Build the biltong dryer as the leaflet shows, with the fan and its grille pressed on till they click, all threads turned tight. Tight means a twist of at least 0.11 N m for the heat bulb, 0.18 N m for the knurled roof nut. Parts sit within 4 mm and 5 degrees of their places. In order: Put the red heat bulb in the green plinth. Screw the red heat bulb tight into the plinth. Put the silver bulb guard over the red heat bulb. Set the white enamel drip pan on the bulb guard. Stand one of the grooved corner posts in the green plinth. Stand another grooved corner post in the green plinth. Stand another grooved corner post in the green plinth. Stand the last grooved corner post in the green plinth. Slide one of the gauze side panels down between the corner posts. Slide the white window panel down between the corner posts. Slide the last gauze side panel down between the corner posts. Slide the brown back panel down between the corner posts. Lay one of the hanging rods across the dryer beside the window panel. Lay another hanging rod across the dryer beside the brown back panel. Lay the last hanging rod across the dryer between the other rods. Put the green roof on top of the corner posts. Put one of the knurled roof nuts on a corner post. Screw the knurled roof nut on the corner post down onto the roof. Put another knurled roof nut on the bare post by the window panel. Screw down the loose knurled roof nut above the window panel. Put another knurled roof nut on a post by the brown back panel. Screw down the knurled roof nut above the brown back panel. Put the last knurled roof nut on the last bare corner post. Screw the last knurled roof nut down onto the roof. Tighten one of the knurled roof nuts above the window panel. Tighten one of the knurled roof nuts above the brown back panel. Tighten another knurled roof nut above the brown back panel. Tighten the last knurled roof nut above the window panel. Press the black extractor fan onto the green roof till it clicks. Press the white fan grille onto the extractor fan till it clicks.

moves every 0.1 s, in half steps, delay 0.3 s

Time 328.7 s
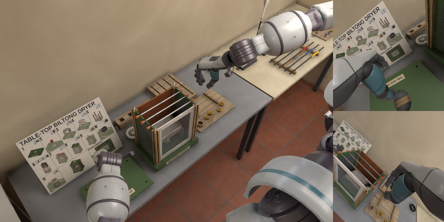C549 R545718484495600506417493555016t521539653i529576654m505576654e680635491 L430795418501600500566499425080t521492654i530393655m506392654e467717287

R637474546495476495500e640572417
R637476546495478495500
R637474546497478497500
R637472546497476497500
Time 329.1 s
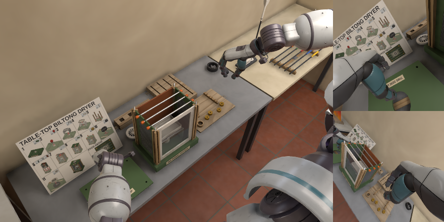C549 R573712493496600504409495541016t521539653i529576654m505576654e714643477 L430796419500600500566500425080t521492654i530393655m506392654e468718288

R639472547497476495500
R637472546497476495500e553550433
R625474543497478495500e538544448
R610478537497482497500e527534461
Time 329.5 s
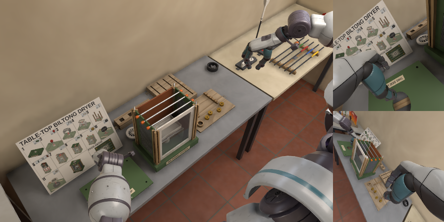C549 R601707502497600502404497526016t521539653i529576654m505576654e736657459 L430796419500600500566500425080t521492654i530393655m506392654e468718288

R581484529497486497500e514518477
R555488520497492497500e507508489
R527496509497496495500
hold
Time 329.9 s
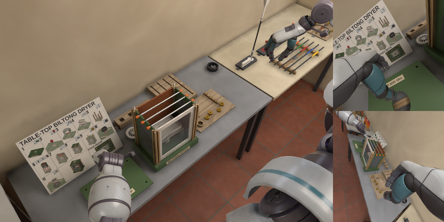C549 R626702510498600501401498512016t521539653i529576654m505576654e745667447 L430796419500600500566500425080t521492654i530393655m506392654e468718288

R499500502
hold
hold
hold
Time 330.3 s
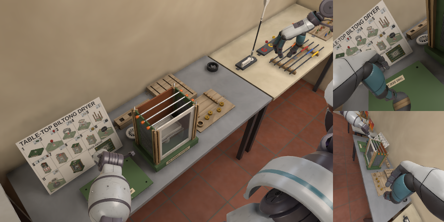C549 R634700512500600500400500508016t521539653i529576654m505576654e746668446 L430796419500600500566500425080t521492654i530393655m506392654e468718288

L498516499
L497534497
L497554497499500498500
L497560497
L498556499
